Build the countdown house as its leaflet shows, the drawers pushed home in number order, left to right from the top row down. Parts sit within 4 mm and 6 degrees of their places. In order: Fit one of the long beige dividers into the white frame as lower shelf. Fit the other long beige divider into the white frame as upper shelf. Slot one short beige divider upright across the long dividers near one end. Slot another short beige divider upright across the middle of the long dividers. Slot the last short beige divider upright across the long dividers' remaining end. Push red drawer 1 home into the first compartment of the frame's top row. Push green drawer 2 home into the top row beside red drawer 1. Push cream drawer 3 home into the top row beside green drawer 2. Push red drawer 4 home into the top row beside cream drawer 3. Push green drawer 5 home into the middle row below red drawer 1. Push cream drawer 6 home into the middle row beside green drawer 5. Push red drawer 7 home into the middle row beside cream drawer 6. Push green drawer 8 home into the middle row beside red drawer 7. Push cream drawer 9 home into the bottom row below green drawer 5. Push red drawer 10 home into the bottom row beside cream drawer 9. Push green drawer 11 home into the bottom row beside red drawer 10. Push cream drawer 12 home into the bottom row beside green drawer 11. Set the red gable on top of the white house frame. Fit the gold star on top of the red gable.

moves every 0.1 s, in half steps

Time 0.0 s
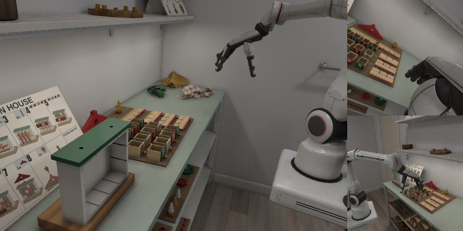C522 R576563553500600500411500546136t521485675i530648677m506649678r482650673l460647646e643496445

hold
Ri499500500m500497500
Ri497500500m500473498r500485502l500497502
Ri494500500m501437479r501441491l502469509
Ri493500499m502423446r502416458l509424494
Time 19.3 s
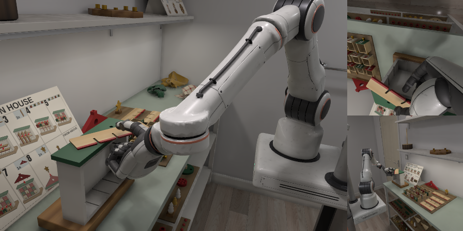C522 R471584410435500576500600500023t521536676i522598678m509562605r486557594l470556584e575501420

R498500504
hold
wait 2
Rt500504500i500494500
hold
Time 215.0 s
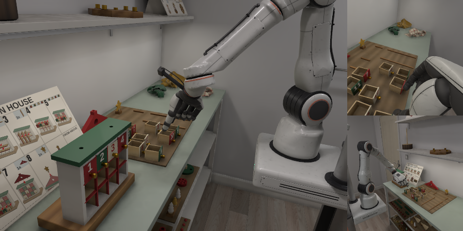C522 R505604486462592512531501595032t521529677i521605678m509562605r486557593l470555584e601481457

R534516601502500498500
R536518603502500498500
R534518601502500498500
R534520599
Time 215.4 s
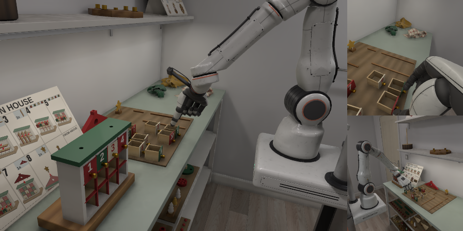C522 R512609507463592510530502595032t521529677i521605678m509562605r486557593l470555584e605480461

R532522593504500498500
R529528585
R523532565502502498500
R516534543
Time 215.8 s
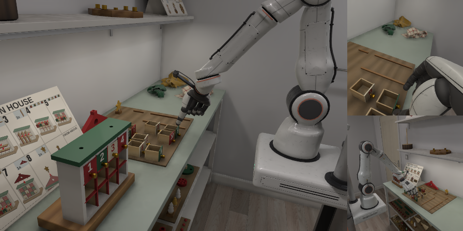C522 R518615523464593509530502596032t521529677i521605678m509562605r486557593l470555584e603481464

R507524522
R502514508504500500500
hold
R500500500
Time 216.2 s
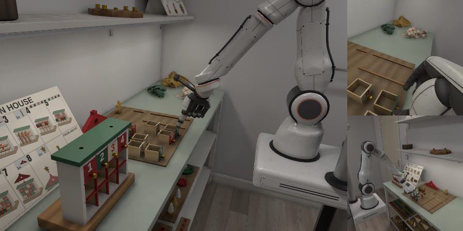C522 R518618525464593511529500596032t521529677i521605678m509562605r486557593l470555584e600482465

hold
hold
R500500500
R500502500
R500510500500502500500
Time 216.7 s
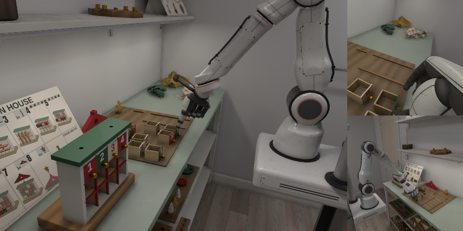C522 R518619525464593511530500596032t521529677i521605678m509562605r486557593l470555584e599482466

R500520498
R498530498500502500500
R498538500
R492530502
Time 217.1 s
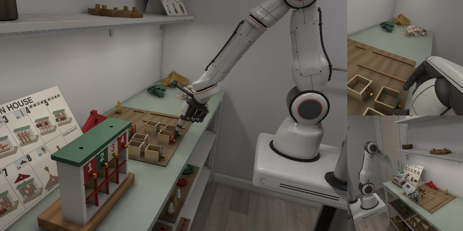C522 R517625525465593512531500595032t521529677i521605678m509562605r486557593l470555584e592484467

R488516504
R488504504
R490500504
hold
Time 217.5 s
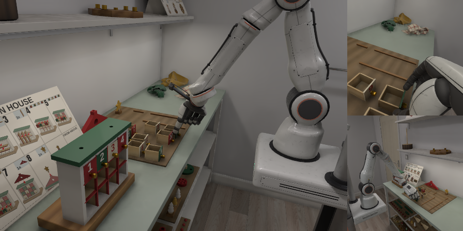C522 R515627526465593512531500595032t521529677i521605678m509562605r486557593l470555584e588485469

hold
hold
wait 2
R500500498
hold
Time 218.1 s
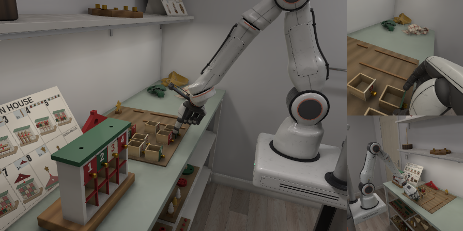C522 R515627526465593512531500595032t521529677i521605678m509562605r486557593l470555584e588485469

hold
hold
Rt500506500i500495500
hold
Rt500506500i500495500
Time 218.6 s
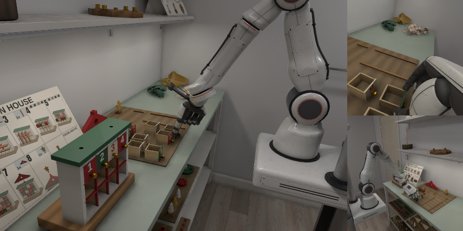C522 R514627526465593512531500595026t521534677i521601678m509562605r486557593l470555584e588485469

Rt500501500i500495500
Rt500505499i501494499m500500499
Rt501511497i502489498m500500496r500501496l500501497
Rt501517496i502486497m500499495r500500496l501500496
Rm500500495r500500496l501501496
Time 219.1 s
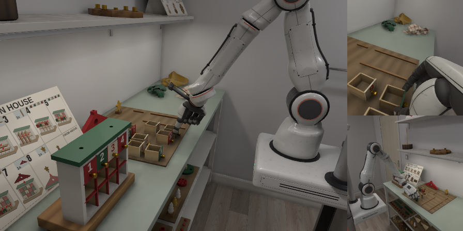C522 R514627526465593512531500595023t521535676i522599678m509561601r486557590l470556581e588485469

R502496500i501485497m500500495r499500496l501501496
R502488500m500500495r499500496
R502474500m500500496r500501496l500501497
R502456500m500500496r500501496l500501497
